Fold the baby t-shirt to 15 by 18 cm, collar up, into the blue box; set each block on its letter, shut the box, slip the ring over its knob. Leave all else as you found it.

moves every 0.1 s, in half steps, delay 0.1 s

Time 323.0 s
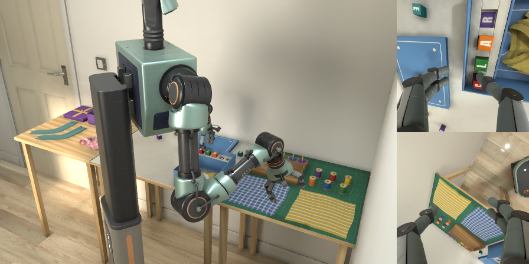C525 R585686521539590518409540494091t500445646i512554647m488554647e499660470 L517722676509598517454519413050t500534646i512467646m488467647e442655629

L497508499
L497506499
L497504499
L497502499
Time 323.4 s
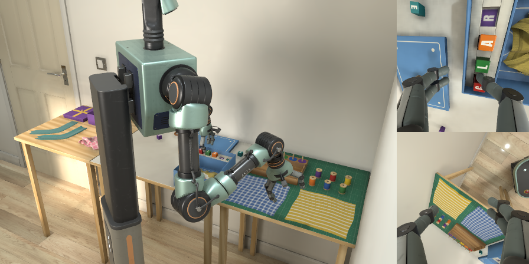C525 R585686521539590518409540494091t500445646i512554647m488554647e499660470 L517724676509598517454519413050t500534646i512467646m488467647e442655628

L496500499
L494498500
hold
Lt500501500
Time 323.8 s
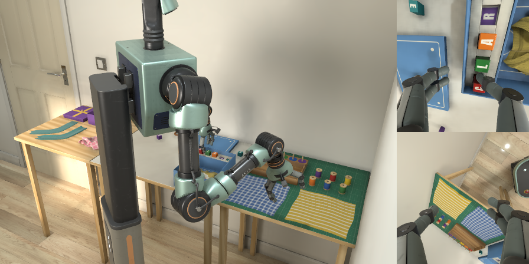C525 R585686521539590518409540494091t500445646i512554647m488554647e499660470 L516724676509598517454519413050t500534646i512467646m488467647e442655628

hold
hold
L499498498
L501498497
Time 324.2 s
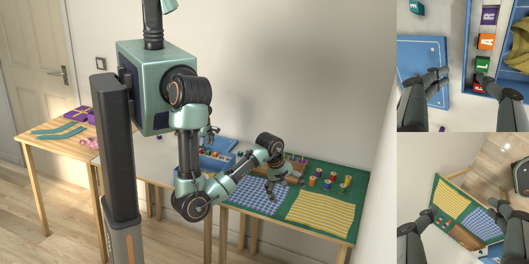C525 R585686521538590518409540494091t500445646i512554647m488554647e499660470 L516724676509598517455519413050t500534646i512467646m488467647e442655629

L501494497
L501490497
L501486497
L501482497
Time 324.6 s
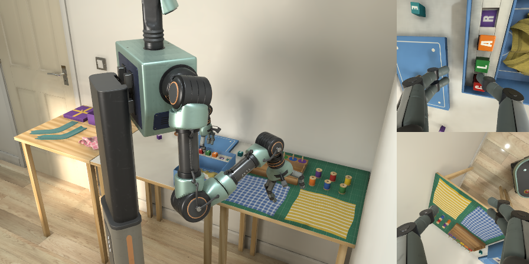C525 R585686521539590518409540494091t500445646i512554647m488554647e499660470 L517723676509598517454519413051t500534646i512467646m488467647e442655628

L499476498
L499470498
L499466498
L499468498
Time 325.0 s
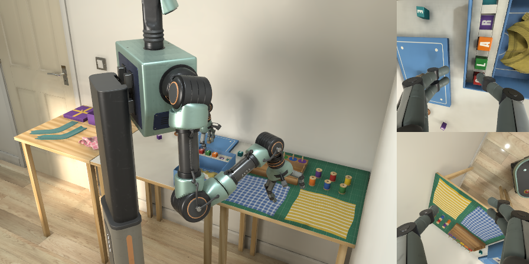C525 R585686521539590518409540494091t500445646i512554647m488554647e499660470 L517718676509598517454519413051t500534646i512467646m488467647e441655629

L497478499
hold
hold
hold
L488496508t500499500i500501500m500501500
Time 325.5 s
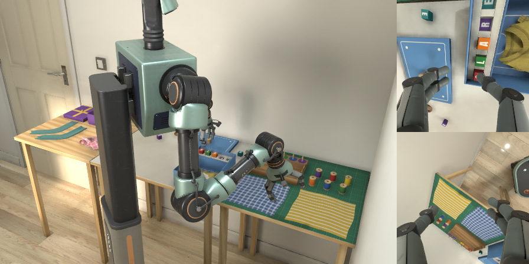C525 R585686521539590518409540494091t500445646i512554647m488554647e499660470 L517715676509598517454519413051t500534646i512467646m488467647e440654631

L477492519500504500500t500495499i500503500m500503500
L461488533500506500500t500496500
L451486541500508500500t500497500
L440484551502508499500t500494499i500505499m500506499
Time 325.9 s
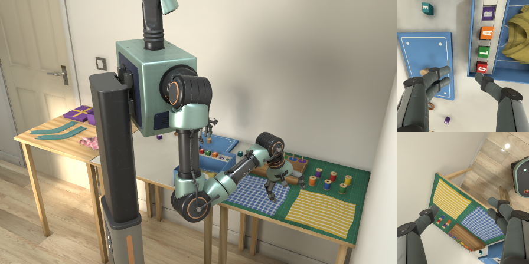C525 R585686521538590519409540494091t500445646i512554647m488554647e500660470 L512714681509598517452519414045t500531645i512469646m488469647e436651635

L435484555500510500500t500499500i500501500m500501500
L432482558500512500500t500495499i500504500m500504500
L432484558500512500500t500502501i500500501m500500501
L432484558500512500500
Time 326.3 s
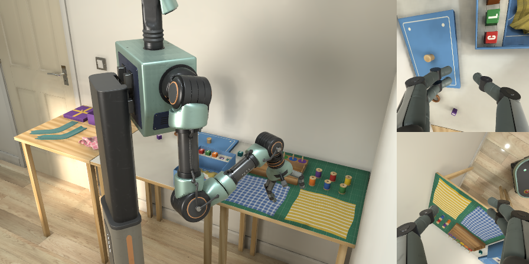C525 R585686521539590518409540494091t500445646i512554647m488554647e500660470 L499710692511598516446520418038t500527645i512473646m488472646e424640646

L430484561501512502500m500499500
L432484560501512502500t500501500
L432484560502512499500
L433484558502512499500
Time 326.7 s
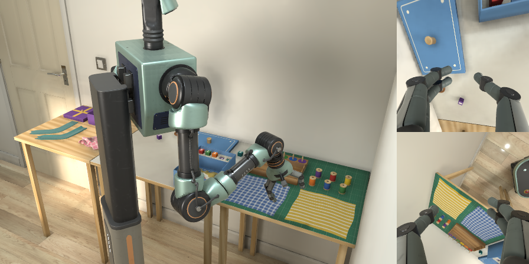C525 R585686521539590518409540494091t500445646i512554647m488554647e500660470 L485708705511598516439519423041t500529646i512472647m488472647e415624656

L432484560501512502500
L432484558501512502500
L432484560501512502500
L433486558503512501500
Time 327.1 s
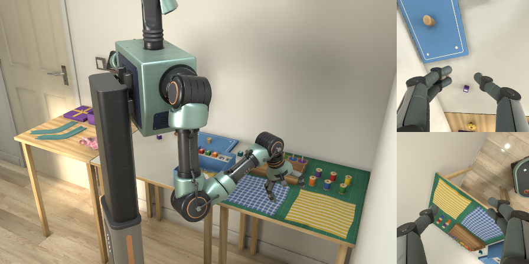C525 R585686521539590518409540494091t500445646i512554647m488554647e500660470 L471705718512598515432520429041t500529646i512472647m488472647e412608663

L434486559502512499500
L432486560500512500500
L433486558501512502500
L440488551501512502500
